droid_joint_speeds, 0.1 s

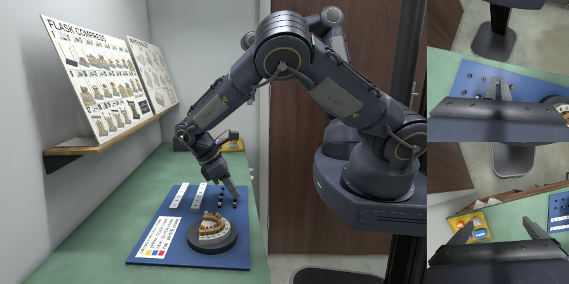R joints -9 10 5 97 -21 79 19, 411 -204 259, 0 0 -100, 0 100 0, 110. L joints 15 50 22 87 -25 78 38, 426 178 37, -48 -14 -87, -29 96 0, 7. Torso joints 474. Camera 325 804 368, 24 -93 -27, -97 -23 -5

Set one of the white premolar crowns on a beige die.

[0.00, 0.00, 0.00, 0.00, 0.00, 0.00, 0.00, 0.00, -0.01, -0.05, 0.01, 0.00, 0.03, 0.05, 0.00, 1.00, 0.001]
